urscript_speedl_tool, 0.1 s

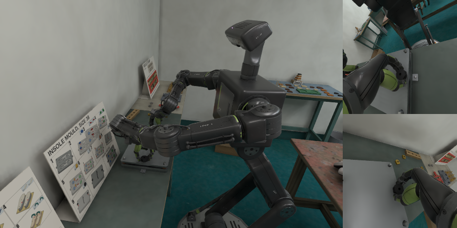R -61 638 1097, 0 100 -1, -66 1 75, 26, tips 16 26 124, 24 66 126, 7 68 126, -10 42 56, -22 41 51. L -97 639 822, 0 100 1, -93 0 -36, 27, tips 15 -26 124, 24 -68 125, 6 -68 125, -11 -43 56, -22 -42 51. Base. Camera 699, 2 44 90, 100 -5 0

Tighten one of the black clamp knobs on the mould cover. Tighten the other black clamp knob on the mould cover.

speedl(in_tool([0.000, 0.000, 0.000, 0.02, 0.00, 1.39]), a=5) # right
rq_move(225) # right
set_thumb([-0.005, -0.021, 0.005]) # right
set_index([0.001, 0.011, 0.003]) # right
set_middle([0.000, 0.000, 0.000]) # right
set_ring([0.000, 0.000, 0.000]) # right
set_little([0.000, 0.000, 0.000]) # right
speedl(in_tool([-0.003, -0.004, -0.003, 0.00, -0.01, 1.36]), a=5) # left
rq_move(223) # left
set_thumb([0.000, 0.000, 0.000]) # left
set_index([0.000, 0.000, 0.000]) # left
set_middle([0.000, 0.000, 0.000]) # left
set_ring([0.000, 0.000, 0.000]) # left
set_little([0.000, 0.000, 0.000]) # left
set_base([0.000, 0.000, 0.00])
